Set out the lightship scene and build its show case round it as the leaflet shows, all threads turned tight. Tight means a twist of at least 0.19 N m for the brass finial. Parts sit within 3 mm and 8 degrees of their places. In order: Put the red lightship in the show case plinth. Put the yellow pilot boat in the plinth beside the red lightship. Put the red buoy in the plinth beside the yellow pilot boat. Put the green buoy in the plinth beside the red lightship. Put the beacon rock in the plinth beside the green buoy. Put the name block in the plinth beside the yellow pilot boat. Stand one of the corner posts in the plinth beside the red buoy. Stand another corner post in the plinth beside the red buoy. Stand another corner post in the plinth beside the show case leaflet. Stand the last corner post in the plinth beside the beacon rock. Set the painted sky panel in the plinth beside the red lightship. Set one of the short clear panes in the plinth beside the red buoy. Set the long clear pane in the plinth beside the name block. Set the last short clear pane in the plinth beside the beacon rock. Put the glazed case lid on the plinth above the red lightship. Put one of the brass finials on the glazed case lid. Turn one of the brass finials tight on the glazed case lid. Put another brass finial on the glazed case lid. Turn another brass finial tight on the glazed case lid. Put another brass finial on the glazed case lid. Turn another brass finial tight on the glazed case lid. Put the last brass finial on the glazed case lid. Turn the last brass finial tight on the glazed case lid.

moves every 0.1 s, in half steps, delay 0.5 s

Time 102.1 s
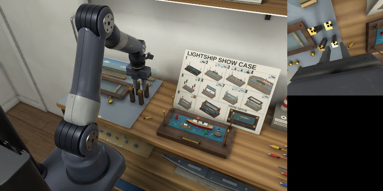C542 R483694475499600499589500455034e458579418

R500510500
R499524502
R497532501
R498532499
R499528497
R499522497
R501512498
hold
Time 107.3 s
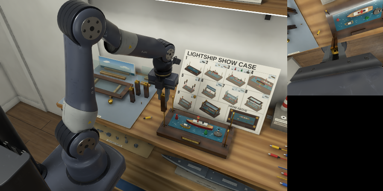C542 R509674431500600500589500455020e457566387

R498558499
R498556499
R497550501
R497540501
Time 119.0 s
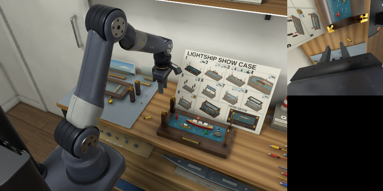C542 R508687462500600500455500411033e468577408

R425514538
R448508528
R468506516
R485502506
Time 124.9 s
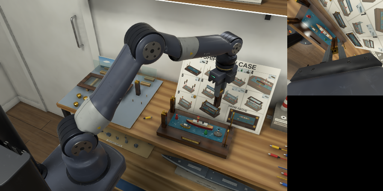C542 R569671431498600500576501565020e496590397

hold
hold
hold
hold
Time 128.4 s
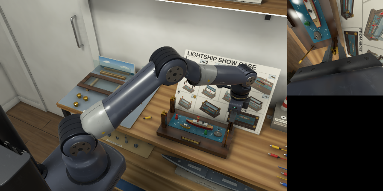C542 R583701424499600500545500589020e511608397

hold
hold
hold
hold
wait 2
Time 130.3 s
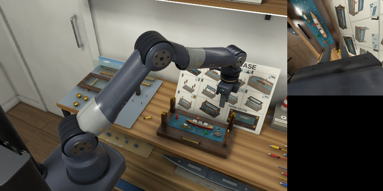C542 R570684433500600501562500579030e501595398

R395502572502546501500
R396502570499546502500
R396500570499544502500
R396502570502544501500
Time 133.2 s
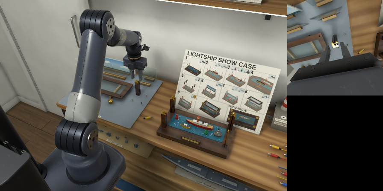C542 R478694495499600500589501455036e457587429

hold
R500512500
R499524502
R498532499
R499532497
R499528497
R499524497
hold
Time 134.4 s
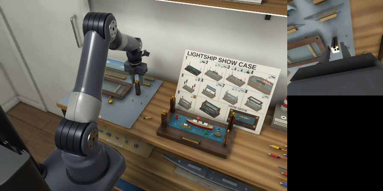C542 R478703495499600499589501455036e458591433

hold
hold
hold
hold
hold
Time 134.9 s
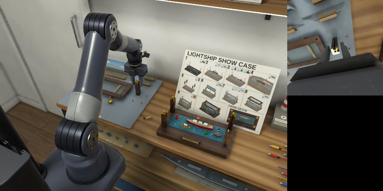C542 R478704495499600500589501454032e458592433

hold
R501484498
R501470498
R501466498
R499466497
R499454497
R502436497
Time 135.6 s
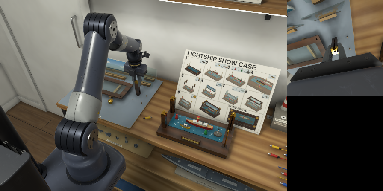C542 R478704495499600500589500454020e458592434

R504420493500498500500
R511410485500494500500
R529418468500486500500
R548438447500476500500
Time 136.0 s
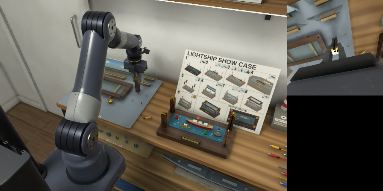C542 R478698495499600500589501454020e457589431

R565462429500468500500
R576480419500462500500
R581490415498460499500
R583490411498460499500
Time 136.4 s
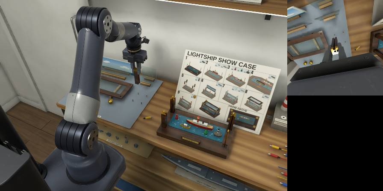C542 R479684495499600500589501455020e455582424

R584490409498460499500
R584490409500460500500
R583490411500458500500
R582490413499458497500
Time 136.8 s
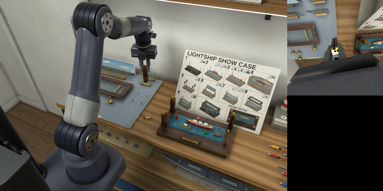C542 R493672480499600501598501478020e459576413

R583490411499458497500
R583490411498460499500
R582490413498460499500
R582492413498458499500
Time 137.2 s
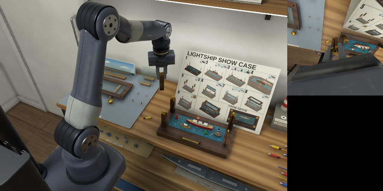C542 R511670461499600500600501509020e464573403

R583492411500458500500
R583490411500458500500
R582490413499458497500
R582490413499460497500
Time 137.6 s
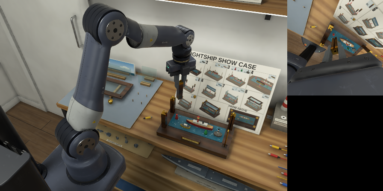C542 R530668442499600500592501539020e470572395

R576490419500462500500
R568494428500466500500
R552508444498474499500
R537522459498480499500
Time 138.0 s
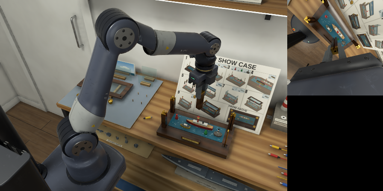C542 R548666423499600501575500566020e479575389

R520530477
R505530491501496498500
R498518499
hold
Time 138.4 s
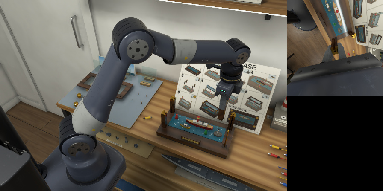C542 R566665406499600501553500585020e489579384

hold
hold
hold
R496500502
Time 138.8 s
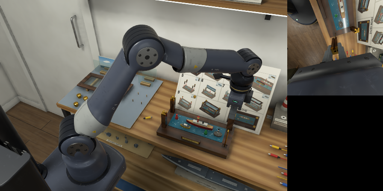C542 R571671400499600501545500589020e494583382

hold
hold
hold
hold
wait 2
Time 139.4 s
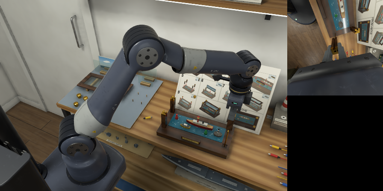C542 R571671401500600501545499589020e494583382

R500506500
R500512500
R500516500
R500518500
R498522499
R498530499
R497542501
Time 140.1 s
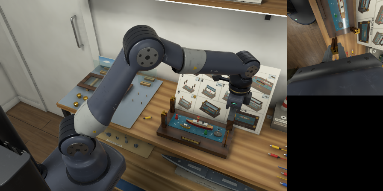C542 R571673401500600501545499589020e494583382

R498552499
R498556499
R499558502
R497554501
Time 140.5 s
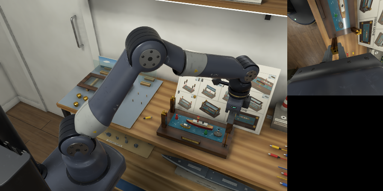C542 R571677401500600501545499589020e496585383

R498546499
R498536499
R498526499
R497518501
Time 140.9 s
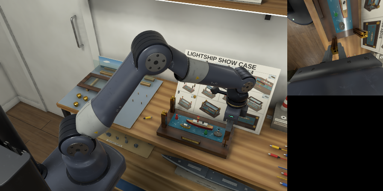C542 R571689401500600501545500589020e499588384

R497514501
hold
hold
R498500499500500500510
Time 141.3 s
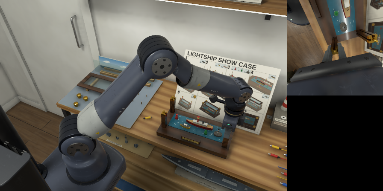C542 R571698401500600501545500589020e503592384

hold
R500500500
hold
R498496499
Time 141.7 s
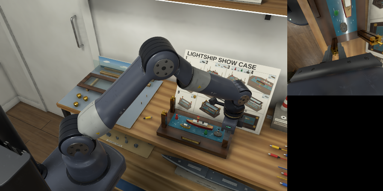C542 R571701401500600501545499589020e504593385

R498482499
R498466499
R500444500
R497432501
R497440501
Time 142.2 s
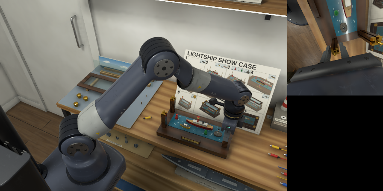C542 R571701401500600501545500589030e504594385

R498460499
R498478499
hold
hold
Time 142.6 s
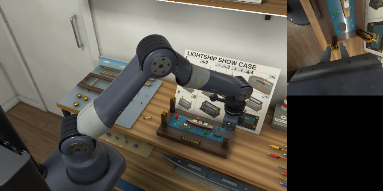C542 R571696401500600501545500589030e502591384

hold
B500503500
B500512500
R497498501 B500524499
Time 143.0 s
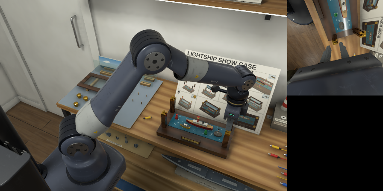C542 R571685401500600501545499589030e498587383

B500536499
B500547499
B501555498
B501560498
B501562498
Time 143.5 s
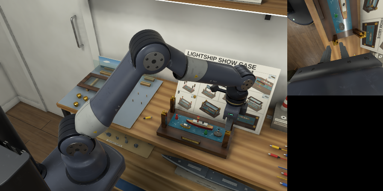C542 R570685402499600501545500589030e496587384

B500563498
B500560498
B500554499
B501545499
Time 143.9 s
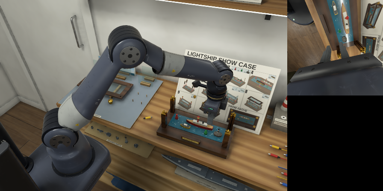C542 R552685411500600501545499589030e479587393

B501536499
B500525499
B500512500
hold
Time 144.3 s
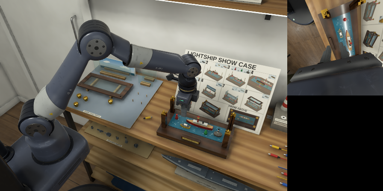C542 R528685423500600501546500589030e456587406

hold
hold
hold
R489500515
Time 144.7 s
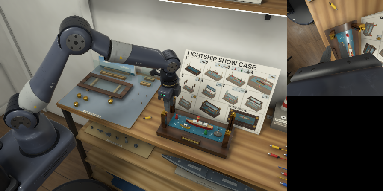C542 R514685431500600501546500589030e441587414

R480502532
R466502559
R455504580
R446506596
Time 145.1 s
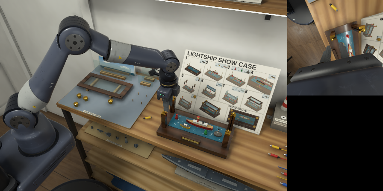C542 R514685431500600501546500589030e441587414

R440508606500500500497
R438508610
R437508607
R438508605
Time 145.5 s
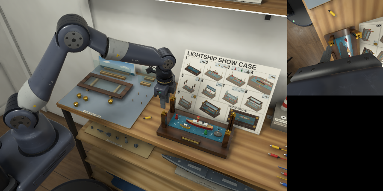C542 R510686438500600501546500589030e439586417

R439508608
R439508608
R440506606
R439506608502500501497
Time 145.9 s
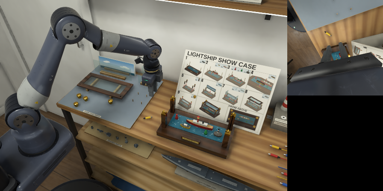C542 R497688460500600500546500589027e433584428

R439508608
R437508607
R438508605
R439508608
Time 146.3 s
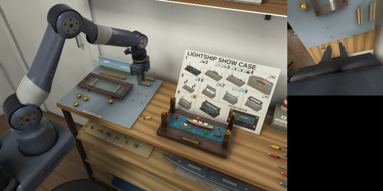C542 R483690484500600500546500589027e427586439

R440508606
R439508608
R441508604500498500497
R446506596
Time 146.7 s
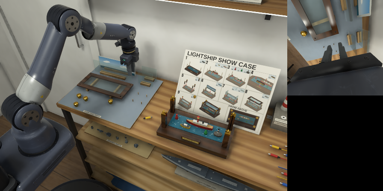C542 R470691508499600500546500589024e422591452

R450506584
R464504560
R479502537
R491498516
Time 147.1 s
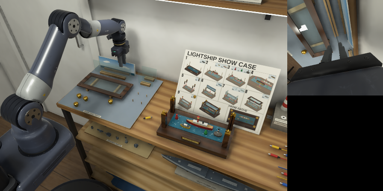C542 R456693532499600500546501589024e417601465

R498498503
hold
hold
hold
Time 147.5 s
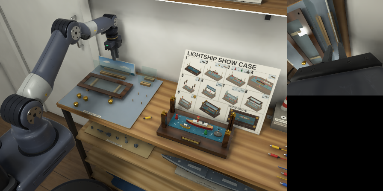C542 R445695550499600499545501589021e412613476

hold
R500498496
hold
R502498497
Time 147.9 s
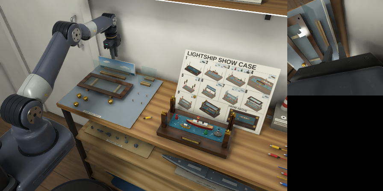C542 R444695553499600499545501589021e412616477

hold
hold
hold
hold
hold
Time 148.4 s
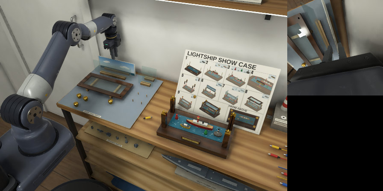C542 R444695552499600500545501589021e412615477

hold
R499512497
R499524497
R499532497
R499534497
R499530497
R499524497
hold
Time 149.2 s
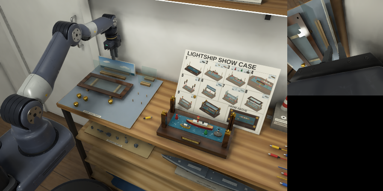C542 R444697552499600500545501589021e412616477

R501502498
hold
R499498497502500501479
R499498497
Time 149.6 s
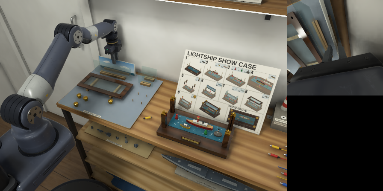C542 R444704552499600499545501589021e413619478

hold
hold
hold
hold
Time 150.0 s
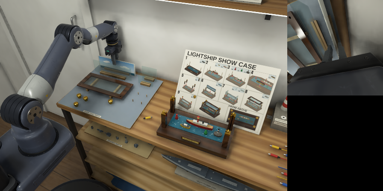C542 R444705552499600500545501589021e413620479

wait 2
R501484498
R501468498
R499462497
R499462497
R501448498
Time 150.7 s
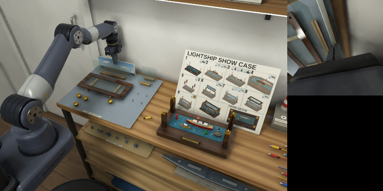C542 R444705552499600500545500589002e413619479

R501430498
R500416496
R500414491
R508432470
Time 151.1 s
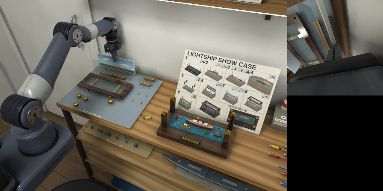C542 R444700552499600500545500589002e412617478

R516456447
R523478428
R525492420
R521498431
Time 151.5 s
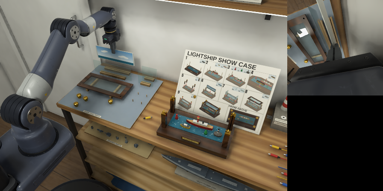C542 R444684552499600500545500589002e412612476

R512498454498500499500
R506498478
hold
hold
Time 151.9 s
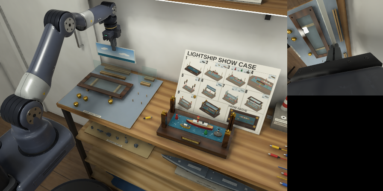C542 R448676540499600501545500589002e412600468

R499498497
B500499500
B500492500
B500479500
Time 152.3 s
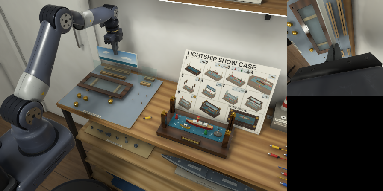C542 R450676532499600500545501589002e412593461

B500464500
B500452500
B499446500
B499442500
B500443500
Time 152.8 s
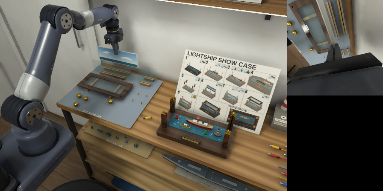C542 R452676531500600500545501589002e413593460

B500450500
B500459500
B500471500
B500485500
